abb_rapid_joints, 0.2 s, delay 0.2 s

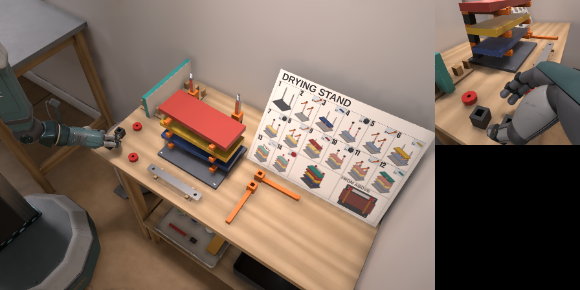R joints -52 46 137 -59 59, 325 398 47, -11 70 -71, 99 15 0, 45, tips 15 17 124, 24 77 125, 6 77 125. Torso joints 608. Base. Camera 994 40 874, -35 50 -79, 82 57 1
MoveAbsJ [-52.0,46.1,137.3,-58.9,58.8], vmax, fine, tool0;
g_MoveTo 44.5;
Set_thumb [15.2,17.1,124.3];
Set_index [24.2,76.7,125.4];
Set_middle [6.2,76.6,124.9];
Set_torso [608.5];
Set_base [0.0,0.0,0.0];

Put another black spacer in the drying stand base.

MoveAbsJ [-54.9,49.9,131.5,-57.4,59.3], vmax, fine, tool0;
g_MoveTo 44.7;
Set_thumb [15.3,16.9,124.3];
Set_index [24.1,76.8,125.4];
Set_middle [6.1,76.7,124.8];
